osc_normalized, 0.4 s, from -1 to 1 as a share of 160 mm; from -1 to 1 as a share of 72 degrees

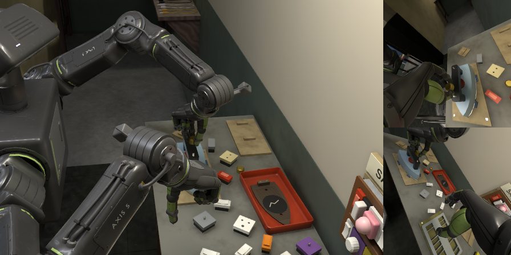R 379 -276 211, 0 0 -100, 82 57 0, 68, tips 15 5 125, 24 88 126, 6 88 126, -10 40 66, -21 39 59. L 439 38 151, -1 1 -100, 38 -93 -1, 16, tips 15 -31 124, 24 -62 125, 6 -62 125, -10 -42 56, -22 -42 51. Base. Camera 271 -856 782, 15 82 -55, 99 -16 3

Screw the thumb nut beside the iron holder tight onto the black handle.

[-0.004, -0.002, 0.001, 0.000, 0.000, 0.000, -0.42, 0.000, 0.000, 0.000, 0.000, 0.000, 0.000, 0.000, 0.000, 0.000, 0.000, 0.000, 0.000, 0.000, 0.000, 0.000, -0.012, -0.113, -0.056, -0.003, -0.002, 0.162, 0.98, 0.000, 0.000, 0.000, 0.000, 0.000, 0.000, 0.000, 0.000, 0.000, 0.000, 0.000, 0.000, 0.000, 0.000, 0.000, 0.000, 0.000, 0.000]
